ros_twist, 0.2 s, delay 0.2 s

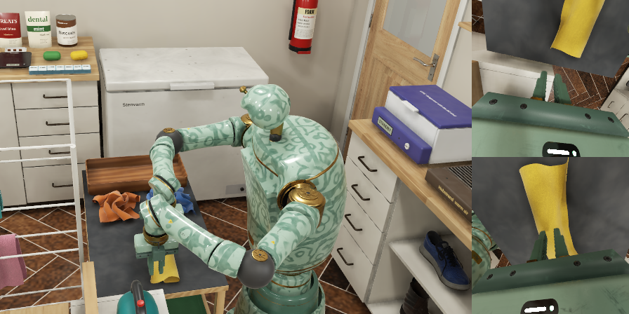R 479 88 67, 0 0 -100, 100 1 0, 15. L 525 243 100, -1 -9 -100, -100 0 1, 15. Base. Camera 712 1371 1132, -28 -82 -50, -96 28 8

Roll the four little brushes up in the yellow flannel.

right_twist: {linear: {x: -0.002, y: 0.000, z: 0.001}, angular: {x: 0.00, y: 0.00, z: 0.00}}
right_gripper: {position: 0.015}
left_twist: {linear: {x: -0.002, y: -0.001, z: 0.002}, angular: {x: 0.00, y: 0.00, z: 0.00}}
left_gripper: {position: 0.015}
cmd_vel: {linear: {x: 0.000, y: 0.000}, angular: {z: 0.00}}
